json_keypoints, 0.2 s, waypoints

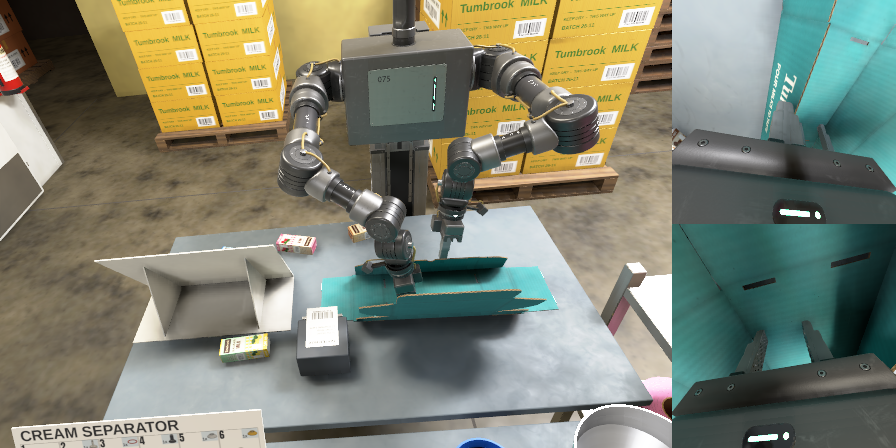R 551 -36 797, 0 21 -98, -100 0 0, 49. L 451 64 861, 16 -13 -98, 99 0 16, 0. Base. Camera 1298 -145 1685, -77 -7 -63, -1 100 -9
{"right": {"points": [550.5, -61.1, 913.8, 585.6, -36.0, 796.6, 516.2, -35.8, 796.4]}, "left": {"points": [431.5, 79.3, 978.8, 460.9, 63.8, 863.1, 441.2, 63.8, 859.8]}, "base": [0.0, 0.0, 0.000]}

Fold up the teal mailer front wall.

{"right": {"points": [549.0, -60.3, 903.7, 584.0, -35.2, 786.3, 514.2, -35.0, 786.3]}, "left": {"points": [411.1, 112.6, 1009.4, 433.0, 93.8, 892.5, 413.1, 93.7, 890.5]}}
